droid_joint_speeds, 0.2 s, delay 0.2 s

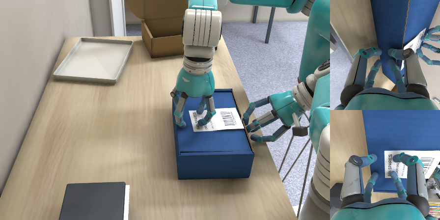R joints 101 29 -75 79 97 -90 -55, 498 -26 87, 4 0 -100, -59 81 -3, 44, tips 0 -32 124, 30 0 123, 0 26 123, -32 0 123. L joints 92 27 -82 137 -139 100 155, 361 8 51, 67 -22 -71, 69 53 49, 24, tips 0 18 123, 19 0 123, 0 -19 123, -18 0 123. Torso joints 308. Base. Camera 698 552 573, -18 -77 -61, -97 23 0

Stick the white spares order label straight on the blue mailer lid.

[0.00, 0.03, 0.02, 0.20, 0.00, 0.00, 0.18, 0.63, 0.000, 0.000, 0.000, 0.006, 0.000, 0.002, 0.000, 0.018, -0.001, 0.000, 0.000, 0.000, 0.00, 0.00, 0.00, 0.00, 0.00, 0.00, 0.00, 0.81, 0.000, 0.000, 0.000, 0.000, 0.000, 0.000, 0.000, 0.000, 0.000, 0.000, 0.000, 0.000, 0.000, 0.000, 0.000, 0.00]
